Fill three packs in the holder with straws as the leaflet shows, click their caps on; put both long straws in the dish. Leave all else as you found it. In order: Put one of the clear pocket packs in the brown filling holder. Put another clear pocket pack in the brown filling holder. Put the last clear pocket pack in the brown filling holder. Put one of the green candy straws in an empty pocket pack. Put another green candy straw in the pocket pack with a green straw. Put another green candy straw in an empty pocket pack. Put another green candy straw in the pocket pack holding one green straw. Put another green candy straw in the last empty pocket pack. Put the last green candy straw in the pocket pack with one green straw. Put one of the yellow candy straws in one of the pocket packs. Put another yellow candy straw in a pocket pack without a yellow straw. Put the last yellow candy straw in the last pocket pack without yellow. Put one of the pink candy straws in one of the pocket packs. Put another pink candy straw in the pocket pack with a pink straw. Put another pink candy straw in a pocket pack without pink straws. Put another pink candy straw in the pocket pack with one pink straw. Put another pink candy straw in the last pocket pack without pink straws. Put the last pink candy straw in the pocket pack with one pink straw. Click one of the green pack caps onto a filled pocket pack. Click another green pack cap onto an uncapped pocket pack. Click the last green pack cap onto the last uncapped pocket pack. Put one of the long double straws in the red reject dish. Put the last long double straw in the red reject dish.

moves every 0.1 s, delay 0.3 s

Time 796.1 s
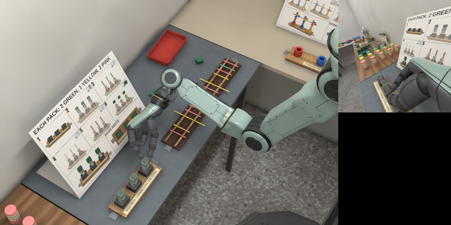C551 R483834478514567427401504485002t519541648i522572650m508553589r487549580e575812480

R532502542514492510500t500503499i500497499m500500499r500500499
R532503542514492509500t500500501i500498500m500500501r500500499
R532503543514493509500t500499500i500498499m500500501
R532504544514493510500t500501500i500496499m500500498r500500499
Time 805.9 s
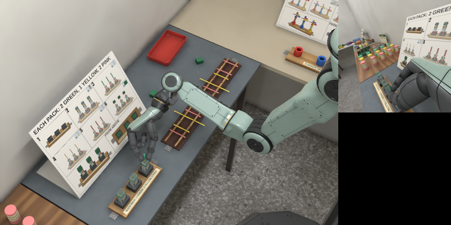C551 R482837476512565425401502486000t520544648i522568649m508552584r487549575e576813479

hold
R500499500
R500493501501499500500
R502489502502499501500t500501500i500499500
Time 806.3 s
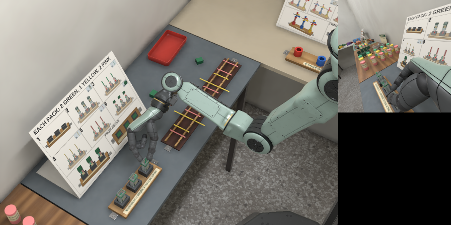C551 R482837476512565425401502486001t519541648i521572650m508552589r487548579e576813479

R506492506506497504500t500502500i500498500
R510498510510495507500t500504499i500497499m500500497r500500497
R512501513512494509500t500499500i500499500m500501500r499500500
R513502514513493509500t500502499i500497499m500500499r500500499
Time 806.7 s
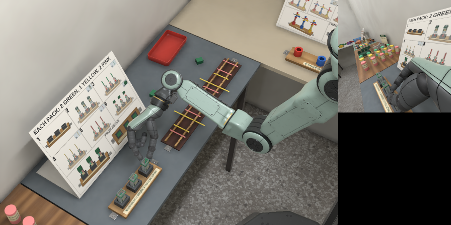C551 R482835476512566426401502486001t519541648i521572650m508552590r487548580e576812480

R514502515514493510500m500500498r500500498
R514503515514493510500m500500496r500500497
R514504514514493509500m500500496r500500497
R514504513514493509500m500500497r500501497
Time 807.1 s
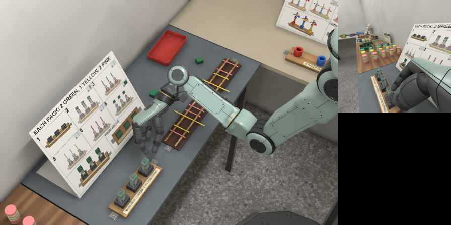C551 R487835482509580440403493477000t519543648i522569650m508553589r486548579e579814479

R514504514514493510500m500500498
R514504514514493510500
R514505514514494509500m500500499
R514506514514494509500
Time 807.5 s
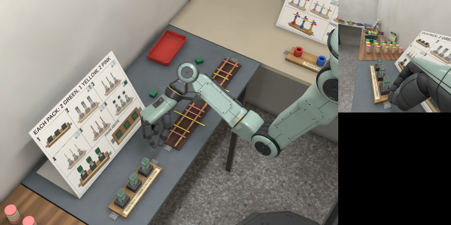C551 R493838490499592462409484463000t520545647i522567649m508553584r486549574e585816477

R514505513514493510500
R514506514514493510500
R514507514514493509500
R514507514514493509500
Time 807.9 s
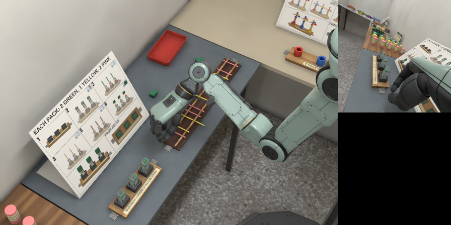C551 R498840497489597479415480452000t520545647i522567649m508553583r486549574e590818474

R514507514514494509500
R514507514514494509500
R514507513514493510500
R515508514514493510500
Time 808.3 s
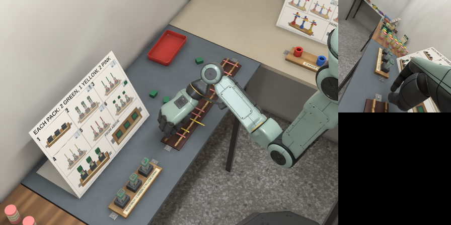C551 R504842504475597499424479439000t520545647i522567649m508553583r486549574e597820470

R515509514514494509500
R514509514514494509500
R513509513514494509500
R511508512512495508500
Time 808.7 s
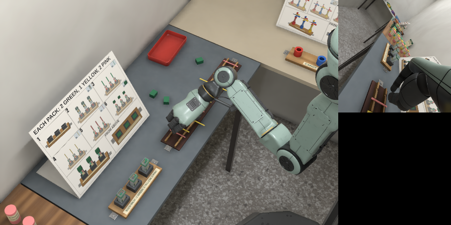C551 R510845511460590515433483427000t520545647i522567649m508553583r486549574e604821465

R508508508508497505500
R504508504504498503500
R501506502502499501500
R500502501
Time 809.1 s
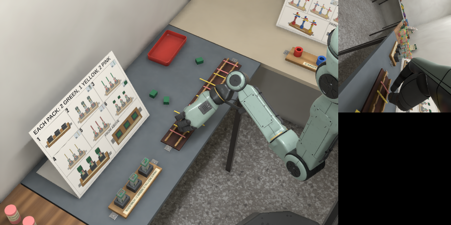C551 R515849517446579528442490419000t520545647i522567649m508553583r486549574e609821460

hold
hold
R500505499
R500510499
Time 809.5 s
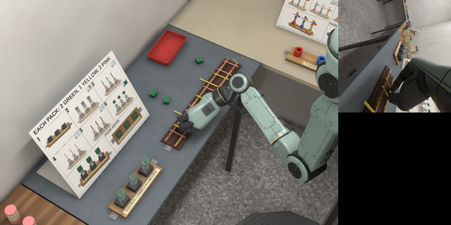C551 R516851519443576531444491418000t520545647i522567649m508553583r486549574e610821459

R500512500
R500510500t500497501i500503501m500500507r500499506
R500507500t500498501i500502501
Rt500501500i500499500m500500504r500500503
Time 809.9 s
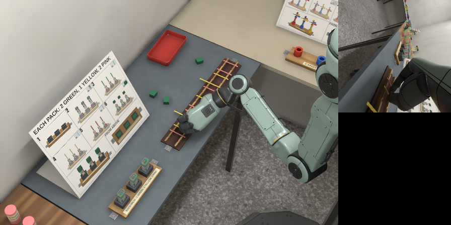C551 R516853518443577531444491418000t520545647i522567649m508553583r486549574e610821458

Rm500500497r500500498
Rr500500496
Rm500500496
Rm500500497r500501497
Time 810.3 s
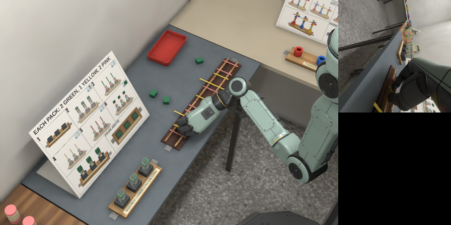C551 R516856518443577531444491418000t519544648i522569650m508553589r486549579e610821458

hold
hold
Rm500500499
hold
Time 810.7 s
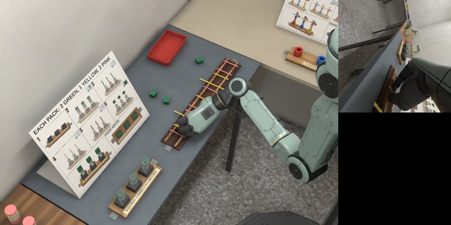C551 R516856518443577531444492418000t519545648i522567649m508553584r486549575e610821458

hold
R500494500498500501500
R500488500496500503500
R501485501496500503500t501501500
R501485502496500503500
R500491501
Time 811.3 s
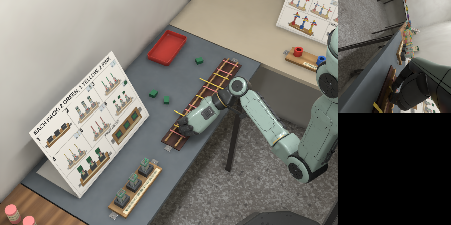C551 R516855518443577530444490418000t519545648i522567649m508553583r486550574e610821458

R500498500
hold
hold
R497497497498501498500
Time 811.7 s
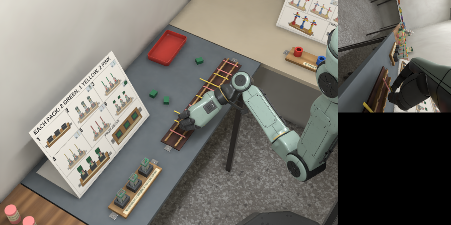C551 R516849519440576526444484418000t520545648i522567649m508553583r486550574e609821459

R493494493495502497500
R488491488492503494500
R483487483489504491500
R479483480487506490500
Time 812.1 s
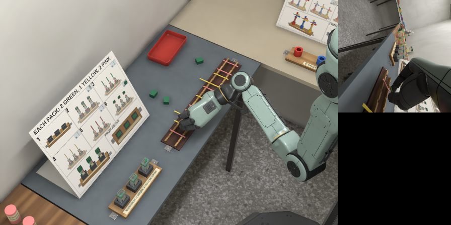C551 R516849518441577525444483419000t520545648i522567649m508553583r486550574e609821460

R478483479486506490500
R478483479486506490500
R478484478485506489500
R478485478485506489500
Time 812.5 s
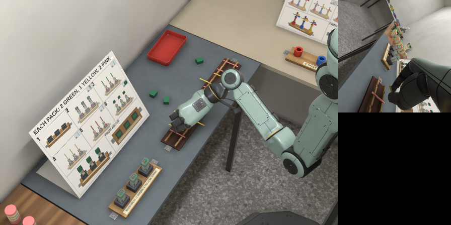C551 R509844511453587516436479426000t520545648i522567649m508553583r486550574e605821463

R477487477485506490500
R477488477485506490500
R477489477486506489500
R477490478486507489500
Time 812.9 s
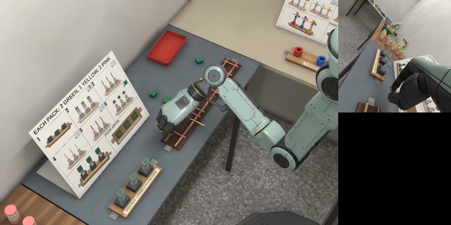C551 R500838500469595500426476438000t520545648i522567649m508553583r486550574e597820469

R477490477485507490500
R478491478485506490500
R478491478486506490500
R477492477486507490500
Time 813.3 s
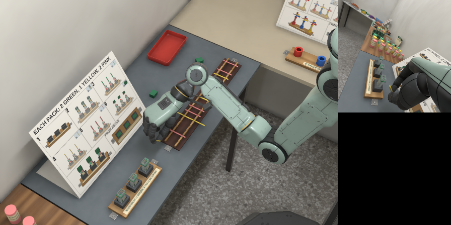C551 R489832488486597479415478453000t520545648i522567649m508553583r486550574e585816474

R476494477486507490500
R477495477485506490500
R477496476485506490500
R477498477486507489500
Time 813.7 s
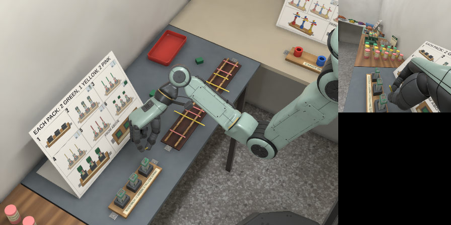C551 R480828477499591458407483466000t520545648i522567649m508553583r486550574e575813476

R477499477486507489500
R478499477487507491500
R481500480488506492500
R487500485491504494500
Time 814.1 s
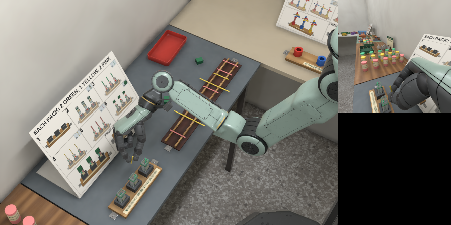C551 R471827467508580441403492476000t520545648i522567649m508553583r486550574e569810476

R492500491495503496500
R496500496
R499500499499501500500
hold
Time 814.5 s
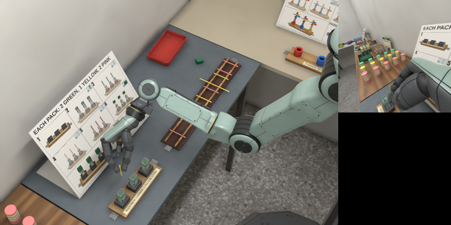C551 R462826457513566427401503485000t520545648i522567649m508553583r486550574e563807476

hold
R501501495
R502502488
R503504480500500501500
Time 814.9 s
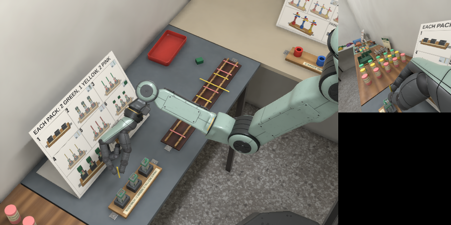C551 R462826456513565425401503486000t520545648i522567649m508553583r486550574e563807476

R503506477
R503511483
R501514493
R500515498
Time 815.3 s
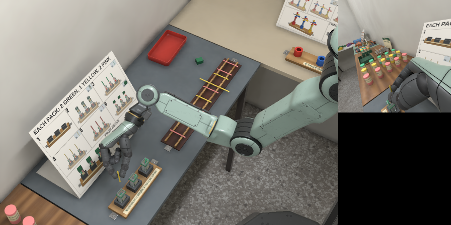C551 R462827451512565425401503486000t520545648i522567649m508553583r486550574e564809473

R500515500
R501514500
R501511500t500501500
R500506500t500499500i500501500m500500501r500500501
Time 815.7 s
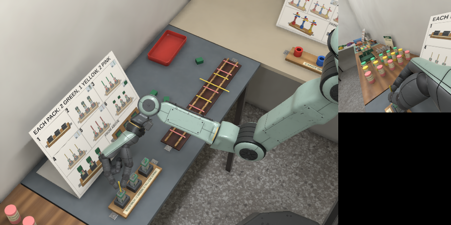C551 R463833446512565425401503486000t520545648i522567649m508553583r486550574e567810471

R500502500t500497501i500503501m500500503r500499504
R500501500t500496501i499504501m499502504r500499506
Rt500496501i499504501m499501504
hold
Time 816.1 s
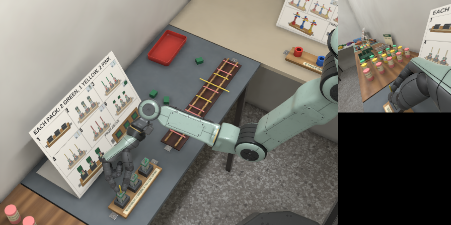C551 R463837446512565425401503486000t520545648i522567649m508553583r486550574e567811471

Rt500499500i500501500
R500499501m500499501
R501493502501500500500m500499501
R503488505502499501500t500502500i500498500m500499502
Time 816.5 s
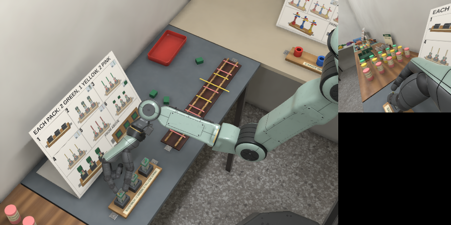C551 R463838446512565425401502486003t519541649i521572650m507554588r486549580e567811471

R512487516506497504500t500504499i500497499m500499500r500500499
R521490528510495507500t500501500i500499500m500500501r501500500
R526491535512494509500r500500501
R529491538513493509500t500499500r500500501
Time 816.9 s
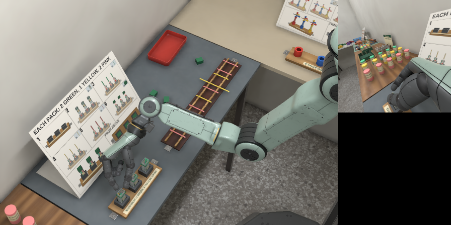C551 R464834448512568427401501485001t520542649i521571650m508552589r486549580e568811471

R530492539514493509500i500499500
R529494539514492510500i500499500
R529496539514492509500
R530498540514493509500
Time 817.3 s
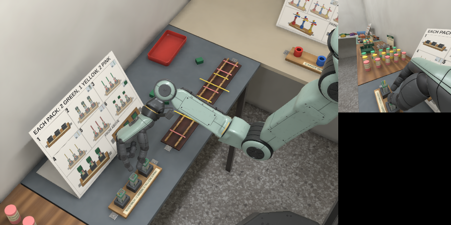C551 R476831465507581442403491476000t520543648i521570650m508553590r487549580e574813473

R531500540514493509500
R530502540515492509500
R530505540515492509500
R530506540514493509500
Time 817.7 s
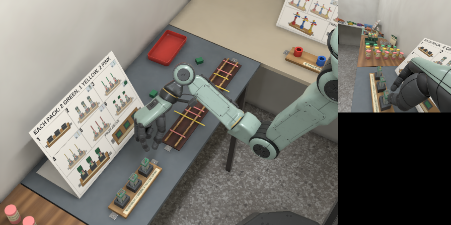C551 R490829485497593464409482462000t520542648i521569650m508553590r487549580e583815476

R531506540514493509500
R531507540515493509500
R530508539515493509500
R530509539514493509500
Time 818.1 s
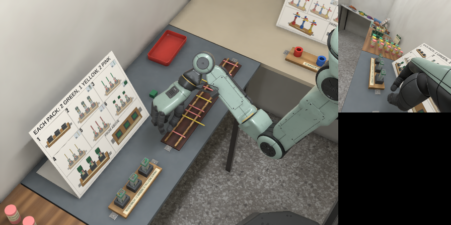C551 R501831501487597481416479451000t520542648i521569650m508553590r487549580e588817477

R530511539515493509500
R530514539515493509500
R530516538515493509500
R529517538514493509500
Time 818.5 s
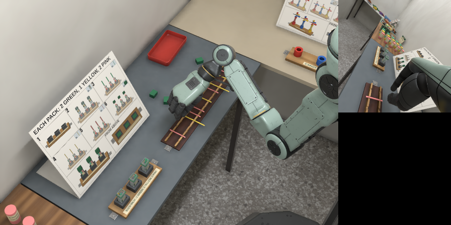C551 R514835520473596500425479438000t520542648i521569650m508553590r487549580e595818478

R529519539515493509500
R529519538515494509500
R527518535514494509500
R524517532512495508500
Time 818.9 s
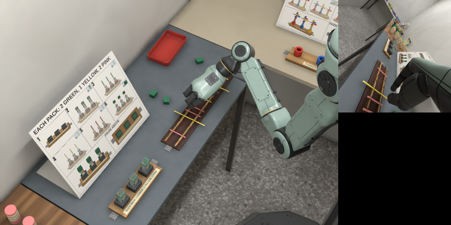C551 R526841537458589517435483426000t520542648i521569650m508553590r487549580e600819478

R516514522508497505500
R508511511505498502500
R503507504
hold
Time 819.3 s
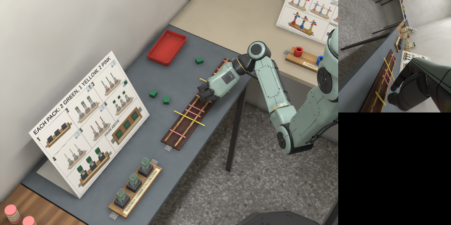C551 R537849552444578528443489418000t520542648i521569650m508553590r487549580e604818481

hold
hold
R500505500
R500510500
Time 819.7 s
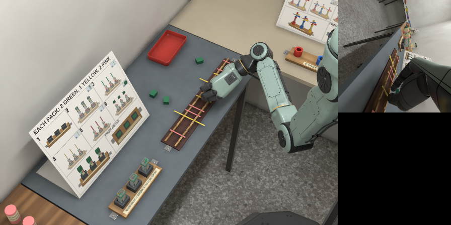C551 R538851554443576530445491417000t520542648i521569650m508553590r487549580e605818482

R500512500
R500510500i500498500
R501507500
R500503499t500503500i501496499m500500497r500500497
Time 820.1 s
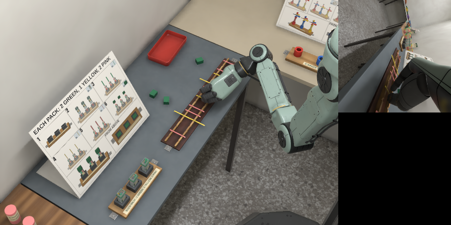C551 R538854554443577530444491417000t520542648i521569650m508553590r487549580e605818482

Rt500501501i500499500m501500500r500500499
Rt501501500i500498500m501500500
Rt501503499i500497499m500500498r500500498
Rt501500500i500501500m500500496r500500497
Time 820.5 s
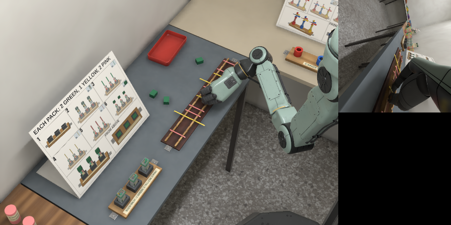C551 R538856554443576530444491417000t518544649i522566650m508553588r487549578e605818481

Ri500499500m500500498r500500498
Rt501501500i500497500
Rt502503499i501496499m500500499r500500499
Ri501496499m500500498
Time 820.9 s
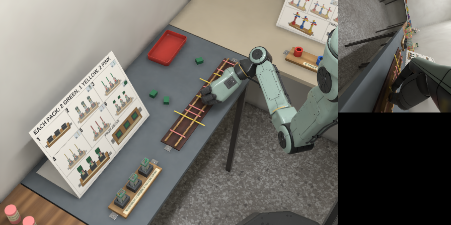C551 R538856554443577530444491417000t518544648i522566650m508553586r487549576e605818481

R500501501i501496499m500500497r500501498
Rr500501498
Rt501502500
hold
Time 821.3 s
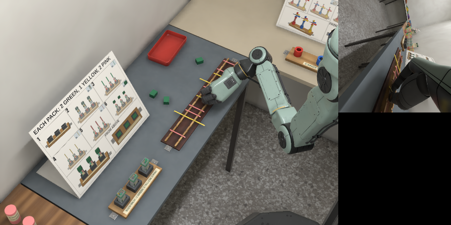C551 R538856554443576530444491417000t519545648i522565650m508553585r487549575e605818481

R500500500
R501495501498501501500
R501488501496501502500
R501484501496500503500t500504499i500496499m500500499
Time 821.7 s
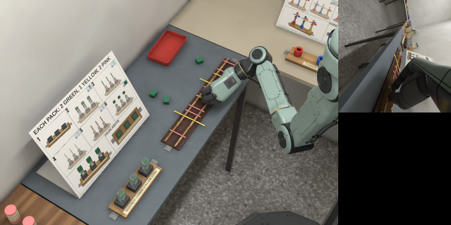C551 R538856554443577530444491417000t519545648i522565650m508553583r487550574e605818481

R500486501496500503500
R500491501
R499497500
hold
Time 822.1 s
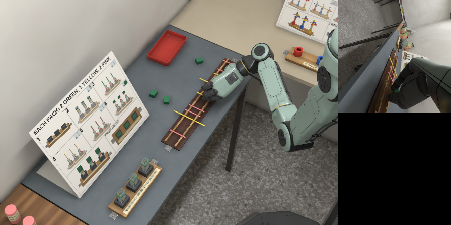C551 R539851554441576527444485418000t519545648i522564650m508553583r487550574e605818483

hold
R497499496498500499500
R493497491496501497500
R486493485493503495500
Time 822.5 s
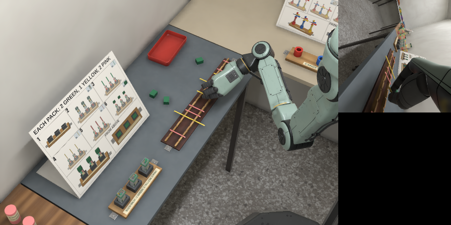C551 R538849554440576526444484419000t518545648i522564650m508553582r487550574e605818484

R480491479491505493500
R476489474489505491500
R475488471487505490500
R475488471486506490500
